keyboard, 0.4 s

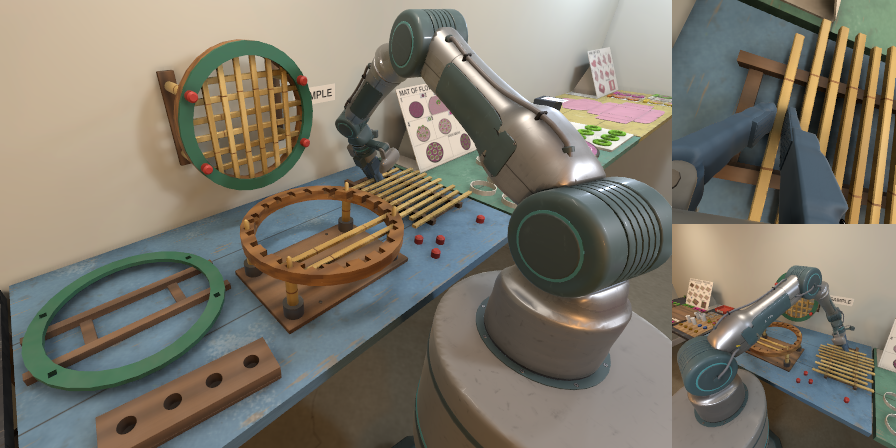R 140 490 1050, 38 86 33, 67 -1 -74, 12. Base. Camera 516, 0 54 84, 100 0 0

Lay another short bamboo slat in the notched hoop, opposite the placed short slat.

> r27 s6 x12
